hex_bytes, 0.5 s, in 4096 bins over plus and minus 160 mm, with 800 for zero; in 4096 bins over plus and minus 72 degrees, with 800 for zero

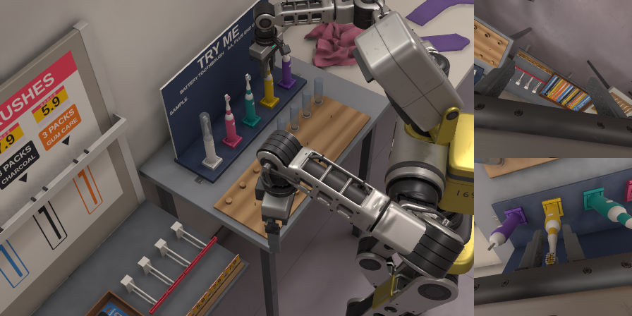R -12 1353 1447, 0 100 0, -60 0 -80, 29. L 6 1037 683, 0 100 0, -27 0 -96, 110. Base. Camera 1514, -6 77 63, 100 8 0

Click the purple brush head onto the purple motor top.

98087D7CC800800800BB7800800800800800800000800800800
